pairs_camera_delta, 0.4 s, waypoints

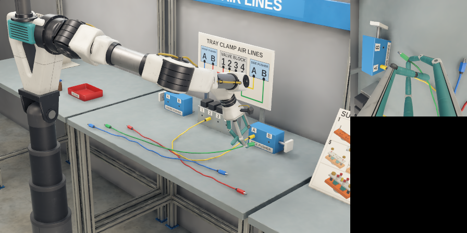R 280 108 2138, 38 78 49, -84 52 -17, 34, tips 0 53 154, 8 4 198, -8 4 198. Base. Camera 980, 0 -93 -38

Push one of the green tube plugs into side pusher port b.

position x=+50 y=+4 z=+32 rotation rx=+0.6 ry=-15.9 rz=-6.9 grip=-16 thumb thumb_x=+0 thumb_y=+0 thumb_z=+0 index index_x=-10 index_y=+0 index_z=-3 middle middle_x=+10 middle_y=-1 middle_z=-3 | base forward=+0 left=+0 turn_left=+0.0
